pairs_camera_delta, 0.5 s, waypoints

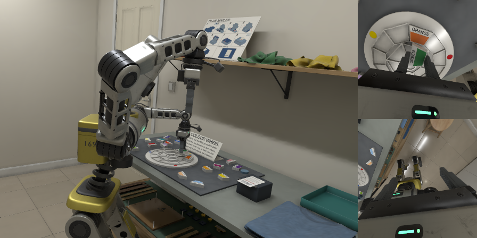R 32 -43 941, -9 97 21, -3 20 -98, 110. L 21 179 1686, -9 98 19, -29 16 -94, 37. Base. Camera 598, 9 -97 -20

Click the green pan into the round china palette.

R: position x=+0 y=+0 z=+0 | L: position x=-64 y=-27 z=+112 rotation rx=+2.2 ry=-21.7 rz=-4.2 grip=-10 | base forward=+0 left=+0 turn_left=+0.0
